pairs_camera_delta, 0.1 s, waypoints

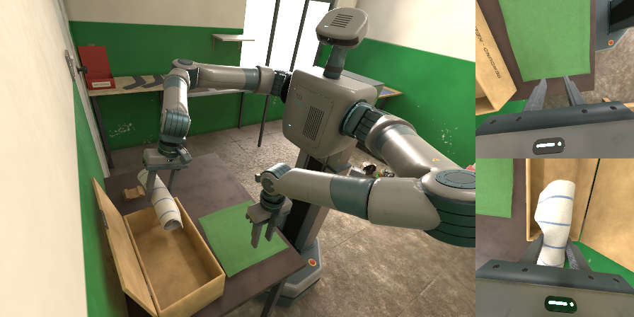R -257 121 753, -32 84 43, -78 2 -63, 55. L 77 263 747, -10 81 58, 86 -22 46, 45. Base. Camera 739, 10 -81 -58

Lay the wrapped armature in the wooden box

R: position x=+37 y=+46 z=-63 rotation rx=-0.9 ry=-1.0 rz=+0.0 grip=-10 | L: position x=+0 y=+0 z=+0 rotation rx=-0.2 ry=-0.2 rz=+0.0 | base forward=+0 left=-1 turn_left=+0.0
